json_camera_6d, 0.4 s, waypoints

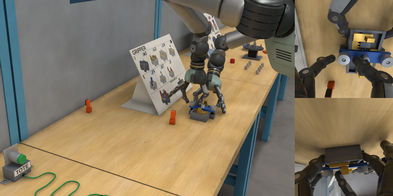R 258 34 1524, -27 90 -33, 91 13 -39, 65, tips 0 -43 145, 23 77 145, 0 40 146, -23 77 145. L 197 12 1485, -6 93 37, 89 22 -39, 34, tips 0 26 145, 23 -102 130, 0 -25 147, -23 -102 130. Base. Camera 619, 4 -93 -37
{"right": {"position": [0.258, 0.034, 1.524], "rotation": [0.304, 0.407, 0.861, 0.913, 0.134, -0.385], "gripper": 0.065, "thumb": [0.000, -0.043, 0.145], "index": [0.023, 0.077, 0.145], "middle": [0.000, 0.040, 0.146], "ring": [-0.023, 0.077, 0.145]}, "left": {"position": [0.197, 0.012, 1.485], "rotation": [0.446, -0.310, 0.840, 0.893, 0.216, -0.394], "gripper": 0.034, "thumb": [0.000, 0.026, 0.145], "index": [0.023, -0.102, 0.130], "middle": [0.000, -0.025, 0.147], "ring": [-0.023, -0.102, 0.130]}, "base": [0.000, 0.000, 0.000]}

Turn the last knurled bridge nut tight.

{"right": {"position": [0.259, 0.039, 1.526], "rotation": [0.307, 0.404, 0.862, 0.912, 0.133, -0.387], "gripper": 0.050, "thumb": [0.000, -0.017, 0.140], "index": [0.023, 0.078, 0.145], "middle": [0.000, -0.001, 0.134], "ring": [-0.023, 0.077, 0.145]}, "left": {"position": [0.196, 0.013, 1.485], "rotation": [0.225, -0.354, 0.908, 0.973, 0.138, -0.187], "gripper": 0.033, "thumb": [0.000, 0.026, 0.145], "index": [0.023, -0.103, 0.130], "middle": [0.000, -0.025, 0.147], "ring": [-0.023, -0.102, 0.129]}, "base": [0.000, 0.000, 0.000]}
